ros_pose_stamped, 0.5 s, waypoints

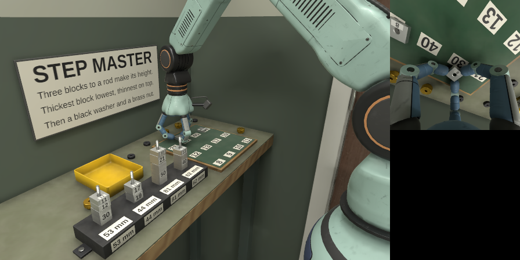R 504 -118 3, 0 0 -100, -7 100 0, 26, tips 0 -22 132, 18 10 132, -18 10 132. Base. Camera 12 482 354, 54 -75 -38, -82 -58 -1
pose: {position: {x: 0.5038, y: -0.1183, z: 0.0028}, orientation: {x: -0.034, y: 0.999, z: 0.001, w: 0.000}}
gripper: {position: 0.0256}
thumb: {thumb_x: 0.0000, thumb_y: -0.0221, thumb_z: 0.1317}
index: {index_x: 0.0175, index_y: 0.0099, index_z: 0.1317}
middle: {middle_x: -0.0176, middle_y: 0.0099, middle_z: 0.1318}
base: {forward: 0.0000, left: 0.0000, turn_left: 0.000}

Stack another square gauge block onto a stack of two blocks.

pose: {position: {x: 0.4723, y: -0.0789, z: 0.0546}, orientation: {x: -0.060, y: 0.998, z: 0.000, w: -0.002}}
gripper: {position: 0.0225}
thumb: {thumb_x: 0.0000, thumb_y: -0.0212, thumb_z: 0.1311}
index: {index_x: 0.0160, index_y: 0.0089, index_z: 0.1307}
middle: {middle_x: -0.0152, middle_y: 0.0089, middle_z: 0.1308}
base: {forward: -0.0001, left: 0.0002, turn_left: 0.000}
